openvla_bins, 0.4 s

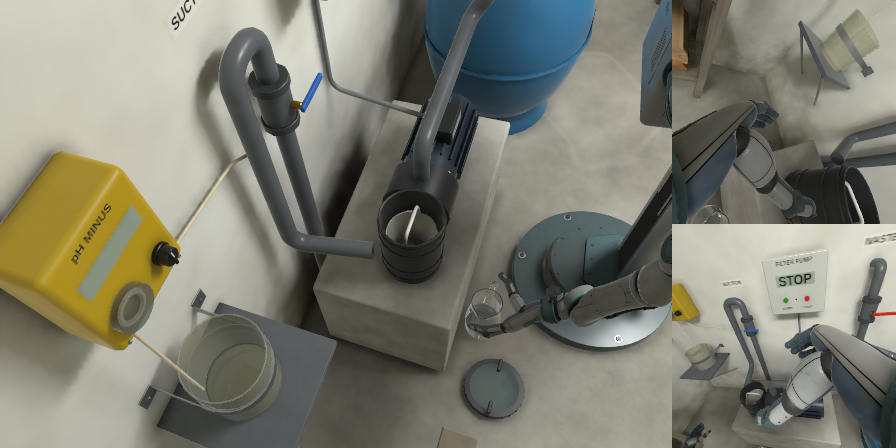R 531 -582 1066, -32 89 31, -86 -42 31, 93, tips 15 -10 122, 21 103 119, 4 105 123, -13 105 119, -28 101 98. L 357 183 1351, -64 -43 64, 52 -85 -5, 93, tips 15 23 116, 21 -116 111, 4 -117 116, -13 -118 112, -28 -113 90. Camera 1975, -12 -51 -85

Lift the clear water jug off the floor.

128 128 128 128 128 128 255 128 128 128 128 128 128 128 128 128 128 128 128 128 128 128 192 81 144 123 85 189 255 128 128 128 128 128 128 128 128 128 128 128 128 128 128 128
